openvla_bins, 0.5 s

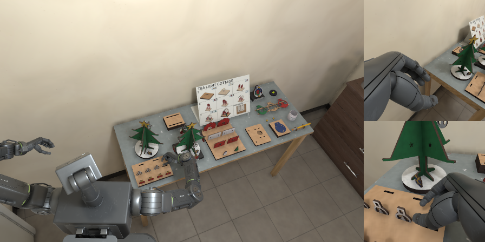R -117 262 1738, -66 62 42, -37 -76 54, 7, tips 12 25 105, 13 53 105, 5 37 62, -8 34 56, -18 33 50. L -657 141 1365, 60 52 61, -9 80 -59, 27, tips 13 -20 105, 18 -59 106, 4 -59 105, -10 -59 102, -23 -61 92. Base. Camera 2436, 5 -59 -80

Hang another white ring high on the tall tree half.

112 148 145 128 128 128 25 128 128 128 128 128 128 128 128 128 128 128 128 128 128 128 128 128 128 128 128 128 85 128 128 128 128 128 128 128 128 128 128 128 128 128 128 128 128 128 128
